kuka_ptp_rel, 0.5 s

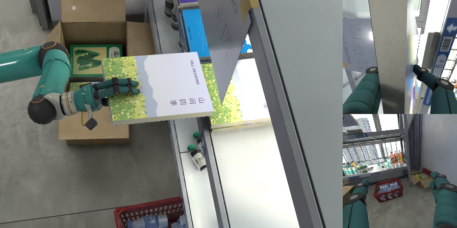R joints -12 15 56 138 120 -51 31, 331 -386 768, 91 41 -7, 40 -91 -8, 126, tips 0 -75 146, 12 74 147, -12 74 147. L joints 126 68 -46 99 0 -95 57, 684 330 1209, 79 58 21, 17 12 -98, 19, tips 0 35 145, 12 -3 145, -12 -1 145. Torso joints 228. Base. Camera 960 -237 2372, -13 42 -90, 90 43 8

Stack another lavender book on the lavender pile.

R: PTP_REL {A1 0.03, A2 -0.11, A3 -0.19, A4 -0.13, A5 -0.12, A6 -0.08, A7 -0.19}
L: PTP_REL {A1 -3.17, A2 -1.06, A3 -1.61, A4 -17.56, A5 -4.00, A6 18.99, A7 5.03}
L: GRIP(4.2)
SET_torso({t1 1.4})
